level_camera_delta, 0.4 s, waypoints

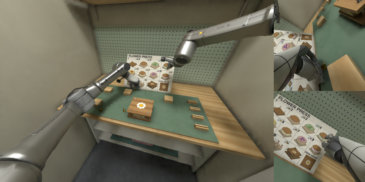R 218 268 587, -5 98 22, 27 -20 94, 36, tips 31 105 101, 28 155 104, 5 160 117, -19 156 106. L -19 436 683, 2 95 30, -100 0 5, 0, tips 19 -45 122, 20 -60 124, 7 -47 71, -11 -45 63. Base. Head 1 34. Camera 455, 0 56 83, 100 0 0

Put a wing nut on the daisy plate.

R500500500500500500502t500500500i500500500m500506492r500500500 L504464480500475500500t501492497i501508496m500499496r500498498 B500500500
